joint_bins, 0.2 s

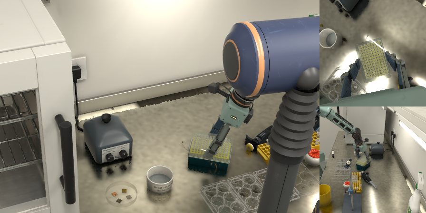R joints -1 33 43 107 -8 37 -56, 404 356 60, -5 34 -94, 99 14 0, 86. Torso joints 361. Camera -804 128 1068, 77 25 -59, 35 -94 5

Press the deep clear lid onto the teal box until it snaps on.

128 129 128 128 128 128 128 153 128
